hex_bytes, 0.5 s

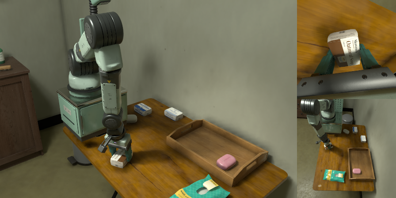R -106 702 905, 9 97 22, -92 0 39, 61. Camera 731, 0 43 90, 100 -1 0

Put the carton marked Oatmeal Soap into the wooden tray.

53B5DA54984880091E611
